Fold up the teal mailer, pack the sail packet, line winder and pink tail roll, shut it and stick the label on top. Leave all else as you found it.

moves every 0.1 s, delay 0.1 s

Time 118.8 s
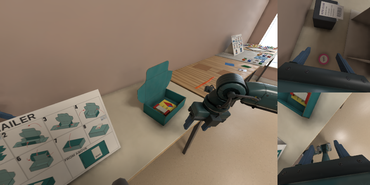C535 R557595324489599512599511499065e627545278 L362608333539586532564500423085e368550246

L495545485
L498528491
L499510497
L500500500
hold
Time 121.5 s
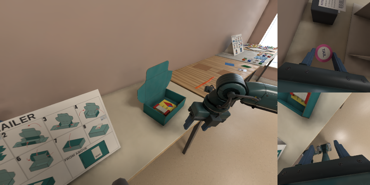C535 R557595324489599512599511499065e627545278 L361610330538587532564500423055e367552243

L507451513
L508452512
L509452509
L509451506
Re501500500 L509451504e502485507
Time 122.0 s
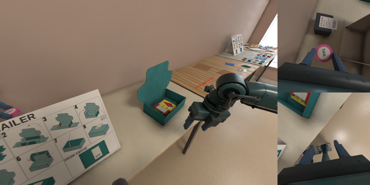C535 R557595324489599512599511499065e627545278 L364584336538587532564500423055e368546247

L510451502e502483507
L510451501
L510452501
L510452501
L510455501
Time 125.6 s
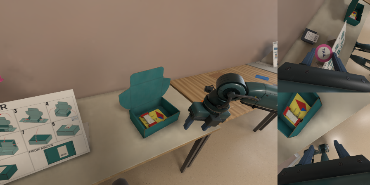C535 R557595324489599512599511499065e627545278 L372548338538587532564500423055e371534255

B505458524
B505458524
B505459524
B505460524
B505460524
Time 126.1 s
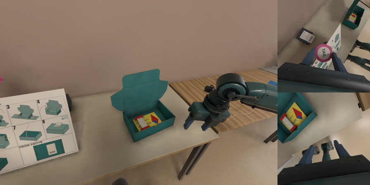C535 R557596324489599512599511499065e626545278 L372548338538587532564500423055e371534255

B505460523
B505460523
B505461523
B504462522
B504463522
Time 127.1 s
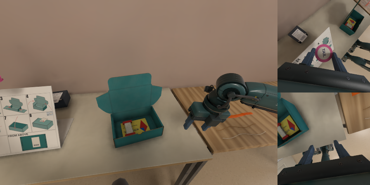C535 R557595324489599512599511499065e627545278 L372548337538587532564500423055e371534255

B503472517
B503474516
B503475514
B503477513
B503479512
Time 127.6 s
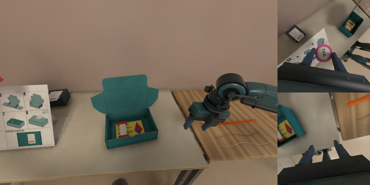C535 R557595324489599512599511499065e627545278 L372548338538587532564500423055e371534255

B502481511
B502483510
B501486509
B501488507
B501490506
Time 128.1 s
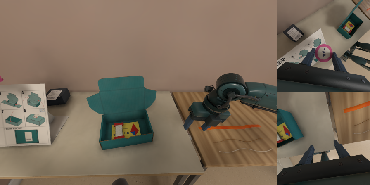C535 R557596324489599512599511499065e626545278 L372548338538587532564500423055e371534255

B501492504
B501495503
B500497502
hold
hold
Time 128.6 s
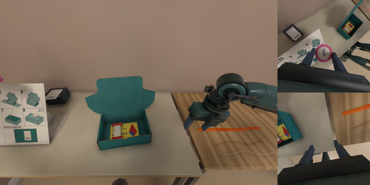C535 R557595324489599512599511499065e627545278 L372548337538587532564500423055e371534255

hold
hold
L519508494500495500500
L539515488500490500500
L549519485500488500500
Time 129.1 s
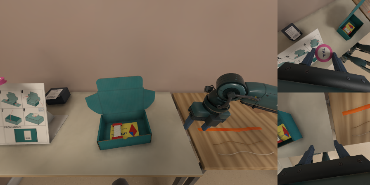C535 R557595324489599512599511499065e627545278 L377550336536587534568500427055e370535253

L549519485500489499500
L549520485500489499500
L548519485500489499500
L548519485500488500500
L549520486500488500500
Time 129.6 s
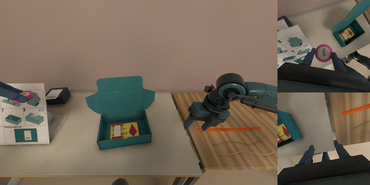C535 R557595324489599512599511499065e627545278 L400559329529587541581500441055e366540239

L549520489500489499500
L550521492500489499500e503498513
L549521495500488499500
L549521498500488499500
L549522501500488499500
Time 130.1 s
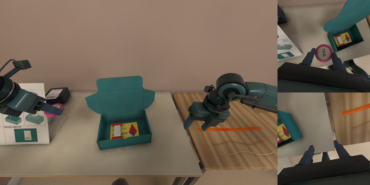C535 R557595324489599512599511499065e627545278 L429571323519586547593500462055e367540243

L549522504500488500500
L549522508500488500500
L547523511500488499500
L547523514500488499500e537505555
L546522515500489499500
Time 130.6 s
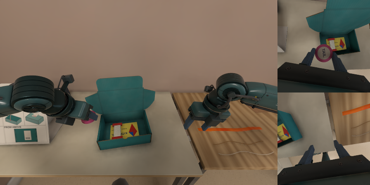C535 R557595324489599512599511499065e627545278 L455583327508587549599500483055e378543270

L546522516500489500500
L546523516500489500500
L546523516500489500500
L546523516500489499500
L546523516500489499500e555511525
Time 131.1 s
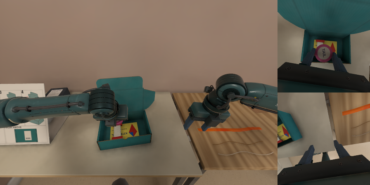C535 R557596324489599512599511499065e627545278 L479596335498587550600501504055e403549294

L543521515500489500500
L526512510
L509504503
L500500501500500499500
L499500500
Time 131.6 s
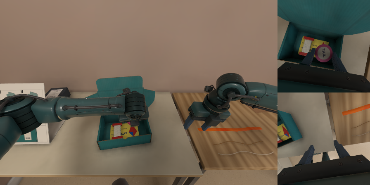C535 R557595324489599512599511499065e627545278 L494603340492587549599500515055e423553302

L499502503
L500513513
L500526523
L501536522
L501539515
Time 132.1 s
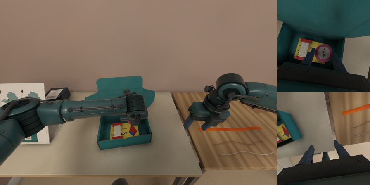C535 R557595324489599512599511499065e627545278 L494610347492587549599500516055e424556302

L501537507501500500500e505516497
L500533502e504514497
L500525500e501511497
L500518499
L500509499
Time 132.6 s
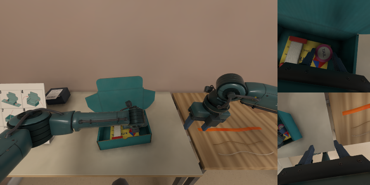C535 R557596324489599512599511499065e627545278 L494627350492586550599500516055e427565301

hold
hold
L500500501500500500500
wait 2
L500501500
L500500500
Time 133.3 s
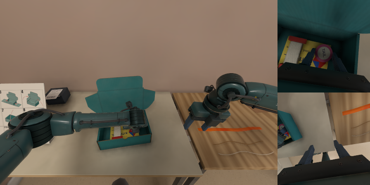C535 R557596324489599512599511499065e627545278 L494627350491586550599501516055e427565301

hold
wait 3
L500500500500500500515
hold
hold
hold
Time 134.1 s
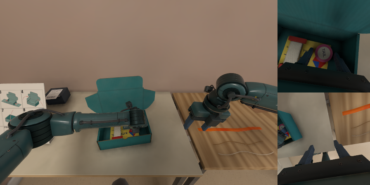C535 R557595324489599512599511499065e627545278 L494627350491586550599501516070e427565301

R492496507500495501503 L500490500499500499500
R477488520499487502500 L500472499
R466483530499482502504 L500457496
R462482532499480503500 L501452490e496474505
R463481532499479503503 L497453485498501500500
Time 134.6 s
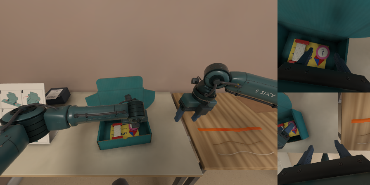C535 R547590333485598508597514518070e621545288 L494614348492587550599500516070e426561301

R463480532499479503500 L489457482496504499500
R462481532499480503500 L476465485494508497503
R462481532499480503500 L464474492491512496500
R465482535500482503503 L456479497489514496500
R471484539500487502500 L454480499488514496500
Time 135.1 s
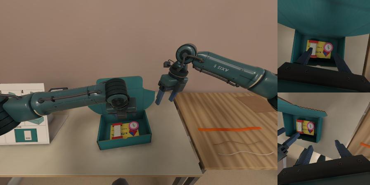C535 R527580350478597498583520552076e602544308 L483595342502591540600496502073e412551299

R477486543500492501500 L454479498488514495500
R481488546 L455480498489514495500
R488492538 L454480498489514496503
R495497519 L454479499489514496500e479490482
Re497499501 L457479505489513496500e487489488
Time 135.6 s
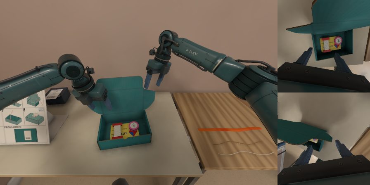C535 R517574371476597495577522560076e579539319 L458584341518597518597486478076e392547286

L465480517491511497500
R501500501 L476482532494507498500
L488485544497504499500
L497491538
L500497520
